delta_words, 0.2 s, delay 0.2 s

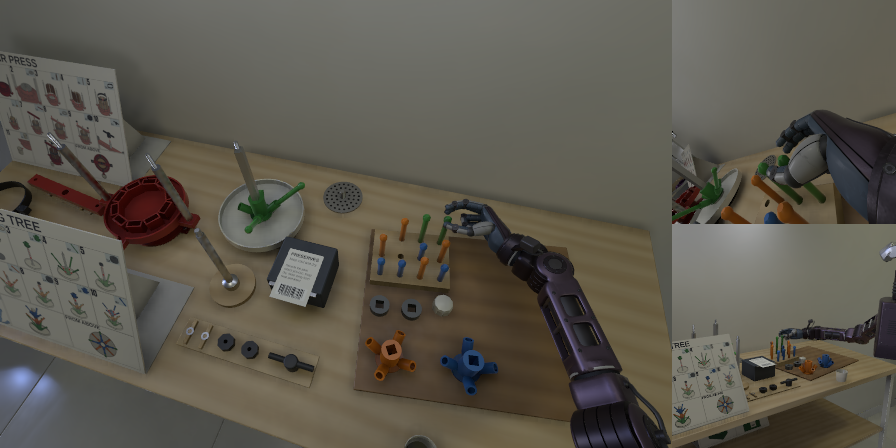R 200 618 431, -96 14 24, 24 0 97, 26, tips 13 20 105, 19 59 105, 5 58 105, -9 34 56, -18 32 50. Base. Camera 747, -4 83 56, 100 5 0

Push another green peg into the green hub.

R down 23 tipaway 0 close 1t500500500m500500500r500500500l500500500
